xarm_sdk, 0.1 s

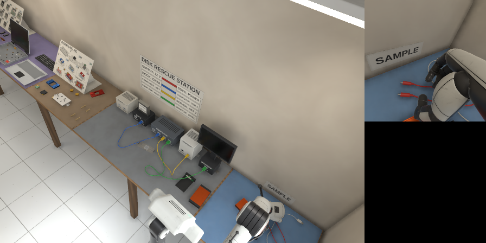R 735 14 68, 26 24 -94, 68 -74 0, 21, tips 24 37 155, 24 97 157, 9 62 105, -14 57 94, -31 55 84. Base. Camera -243 -19 1550, 52 44 -73, 72 -69 11
arm.set_servo_cartesian([734.8, 13.8, 67.8, 179.9, -20.5, 42.6])
arm.set_gripper_position(131)
arm.move_thumb(23.8, 36.9, 154.5)
arm.move_index(23.7, 96.5, 156.8)
arm.move_middle(8.9, 61.9, 105.4)
arm.move_ring(-14.1, 57.0, 93.9)
arm.move_little(-30.5, 55.2, 84.1)
base.move(0.0, 0.0, 0.0)

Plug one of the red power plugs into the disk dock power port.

arm.set_servo_cartesian([740.4, 15.1, 64.1, 179.9, -20.4, 43.1])
arm.set_gripper_position(134)
arm.move_thumb(23.5, 36.2, 154.6)
arm.move_index(23.5, 96.5, 156.8)
arm.move_middle(8.9, 61.9, 105.5)
arm.move_ring(-14.1, 57.3, 93.5)
arm.move_little(-30.2, 55.2, 84.2)
